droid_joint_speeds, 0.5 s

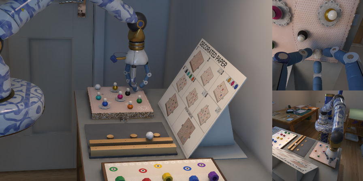R joints -42 57 -26 73 25 54 -54, 580 259 835, 4 -1 -100, 40 91 1, 25, tips 0 -21 146, 18 10 146, -18 10 145. Torso joints 522. Base. Camera 254 -1365 1474, 18 91 -37, 98 -18 5

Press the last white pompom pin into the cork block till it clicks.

[0.09, -0.23, -0.06, 0.29, 0.00, -0.04, -0.22, 0.79, 0.000, -0.005, 0.002, 0.003, 0.003, 0.002, -0.003, 0.002, 0.002, 0.002, 0.000, 0.000, 0.000]
